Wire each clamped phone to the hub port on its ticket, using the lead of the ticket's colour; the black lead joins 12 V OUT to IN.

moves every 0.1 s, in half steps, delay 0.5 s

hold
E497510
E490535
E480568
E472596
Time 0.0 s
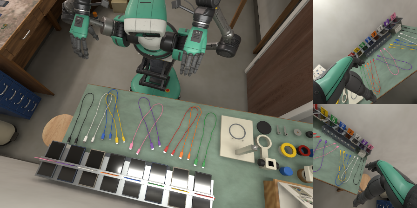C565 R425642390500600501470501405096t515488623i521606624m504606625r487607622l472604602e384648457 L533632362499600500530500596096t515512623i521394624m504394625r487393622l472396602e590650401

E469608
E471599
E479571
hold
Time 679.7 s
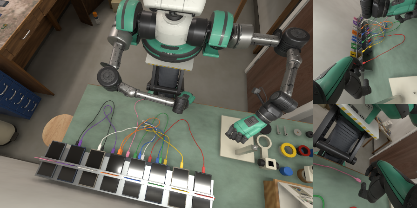C565 R541712351510600499542497591012t517528607i518566608m506544574r490540566l479539560e449651352 L588671291509593463597500524014t517473606i517433607m506456574r490460566l478460559e646630385

R500504500
hold
hold
hold
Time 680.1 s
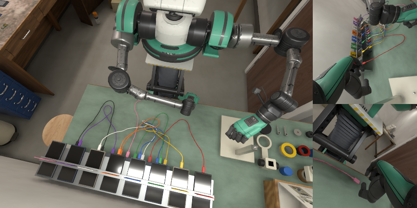C565 R547720352509600500536496593012t517528607i518566608m506544574r490540566l479539560e459655351 L588671291509593463597500523014t517473606i517433607m506456574r490460566l478460559e646630385

hold
hold
R498498500
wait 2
R500498500
hold
R498500500
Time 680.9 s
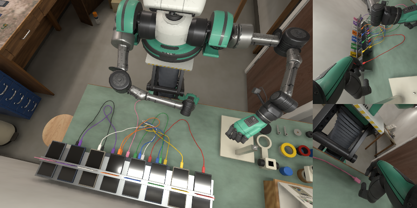C565 R547721352509600500536496593012t517528607i518566608m506544574r490540566l479539560e460656352 L588671291509593463597500523014t517473606i517433607m506456574r490460566l478460559e646630385

R493510506498506500500
R486522509498512500500
R485534507500512500500
R489540505500508500500e491514506
R497536503e501510504
R498528500
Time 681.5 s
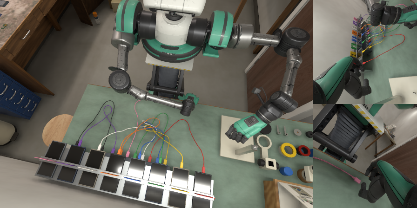C565 R547721352509600500536497593012t517528607i518566608m506544574r490540566l479539560e460656352 L588671291509593463597500523014t517473606i517433607m506456574r490460566l478460559e646630385

R500514502500500500500
hold
hold
R498504500t500505500i500495500
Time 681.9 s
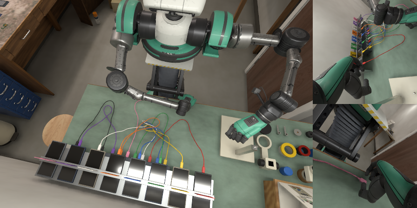C565 R544727354509600499543497590012t517528607i518566608m506544574r490540566l479539560e456659353 L588671291509593463597500523014t517473606i517433607m506456574r490460566l478460559e646630385

hold
hold
Ri500496501
Ri500496501
Rt500502501i500496501
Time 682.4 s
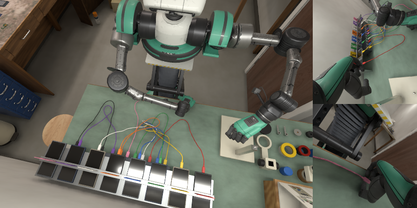C565 R544731354509600498543497590012t517528606i518565607m506544574r490540566l479539560e456660354 L588671291509593463597500523014t517473606i517433607m506456574r490460566l478460559e646630385

Rt500503500i500496500
Rt500501499i500498499m500500499l500500499
Rt501505497i501495497m500500497r500500497l500500498
Rt502509495i502491495l501500497
